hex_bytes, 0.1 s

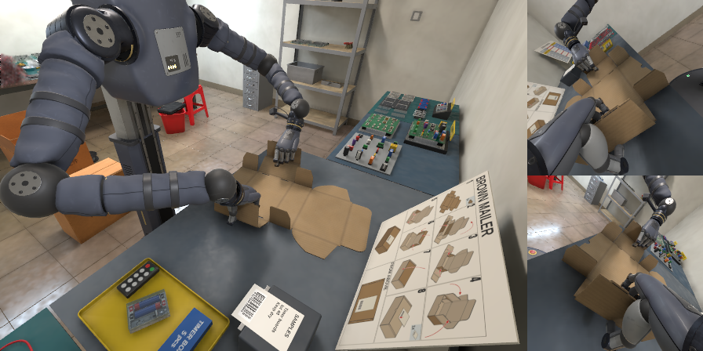R -43 521 532, 2 100 4, 43 -5 90, 31, tips 16 15 107, 16 77 107, 6 44 74, -10 40 66, -21 39 60. L 93 521 817, -2 100 -5, 43 5 90, 30, tips 16 -15 107, 16 -77 107, 6 -44 74, -10 -40 67, -21 -39 60. Base. Camera 557, 3 58 82, 100 -5 0

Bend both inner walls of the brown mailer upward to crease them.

7FB7D77B484B7F97FFB878008008008008008008008008008008008008008008007FF8257AE7B37FD7FBB77800800800800800800800800800800800800800800800800800800
